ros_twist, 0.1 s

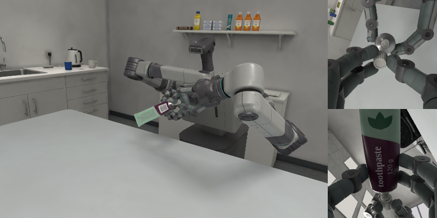R 673 108 173, 100 -2 -1, 0 53 -85, 28, tips 0 -22 144, 12 24 146, -12 22 146. L 686 168 203, -8 -90 -42, -41 42 -81, 8, tips 0 13 145, 12 -12 146, -12 -12 146. Camera 1306 567 395, -77 -57 -28, -61 79 4

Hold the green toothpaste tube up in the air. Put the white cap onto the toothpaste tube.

right_twist: {linear: {x: 0.000, y: 0.000, z: 0.000}, angular: {x: 0.00, y: 0.00, z: 0.00}}
right_gripper: {position: 0.014}
right_thumb: {thumb_x: 0.000, thumb_y: 0.000, thumb_z: 0.000}
right_index: {index_x: 0.000, index_y: 0.000, index_z: 0.000}
right_middle: {middle_x: 0.000, middle_y: 0.000, middle_z: 0.000}
left_twist: {linear: {x: -0.019, y: -0.010, z: -0.013}, angular: {x: 0.00, y: 0.26, z: 0.13}}
left_gripper: {position: 0.000}
left_thumb: {thumb_x: 0.000, thumb_y: 0.000, thumb_z: 0.000}
left_index: {index_x: 0.000, index_y: 0.000, index_z: 0.000}
left_middle: {middle_x: 0.000, middle_y: 0.000, middle_z: 0.000}
